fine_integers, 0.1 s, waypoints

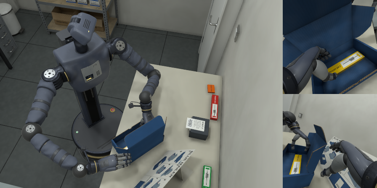R 642 -157 199, 6 66 -75, 44 66 61, 90, tips 15 -5 125, 21 99 126, 4 100 126, -12 100 121, -28 100 105. L 557 65 101, 5 -32 -95, -98 16 -10, 61, tips 15 -8 124, 21 -84 126, 4 -85 125, -13 -85 122, -27 -87 109. Base. Camera 1076 -374 1437, -46 37 -81, 61 79 1
64215,-15690,19882,-6789,-27585,-10599,8968,1506,-539,12478,2082,9903,12555,420,9954,12556,-1238,9954,12137,-2795,9956,10485,55722,6464,10122,18915,-22538,4174,6105,1468,-849,12398,2102,-8446,12550,368,-8462,12539,-1267,-8531,12191,-2730,-8693,10929,0,0,0

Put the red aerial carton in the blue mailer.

64295,-15685,19883,-6806,-27633,-10621,8886,1549,-513,12506,2164,9865,12537,423,9970,12556,-1231,9888,12158,-2786,9982,10524,51487,12911,13224,20079,-21553,3841,6643,1502,-597,12395,2100,-8742,12547,370,-8763,12537,-1266,-8829,12187,-2732,-8959,10928,32,1,2
